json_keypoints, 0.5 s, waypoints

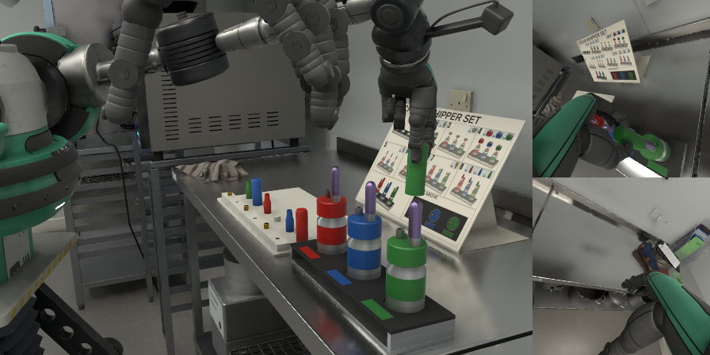R 339 -404 397, -1 0 -100, 98 -19 -1, 96, tips 15 -12 123, 21 106 124, 4 106 125, -13 107 122, -28 104 102. L 595 -11 281, 0 1 -100, -43 -90 0, 18, tips 15 -31 124, 24 -64 125, 7 -64 125, -11 -43 56, -22 -41 51. Base. Camera 351 -692 426, 5 97 -25, 100 -6 -3
{"right": {"points": [340.0, -403.7, 517.4, 282.2, -393.0, 397.8, 396.0, -415.0, 397.0], "thumb": [15.0, -12.0, 123.1], "index": [21.1, 105.6, 124.2], "middle": [4.0, 106.3, 125.3], "ring": [-12.5, 106.7, 121.6], "little": [-28.1, 104.4, 102.2]}, "left": {"points": [595.5, -11.4, 400.9, 587.1, -28.0, 280.8, 603.8, 6.6, 281.0], "thumb": [15.1, -30.7, 124.0], "index": [24.2, -63.8, 125.3], "middle": [6.6, -64.5, 124.6], "ring": [-10.5, -43.1, 55.7], "little": [-22.0, -41.5, 50.7]}, "base": [0.0, 0.0, 0.000]}

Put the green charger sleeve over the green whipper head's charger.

{"right": {"points": [340.4, -404.0, 517.3, 282.0, -393.3, 398.0, 396.1, -414.2, 396.7]}, "left": {"points": [596.8, -11.3, 360.9, 591.5, -21.4, 240.9, 601.9, 0.0, 241.0], "thumb": [17.9, -54.3, 115.4], "index": [21.8, -51.5, 121.3], "middle": [6.0, -52.9, 120.0], "ring": [-10.3, -42.6, 55.7], "little": [-21.5, -41.4, 50.6]}, "base": [-0.8, -0.5, 0.000]}
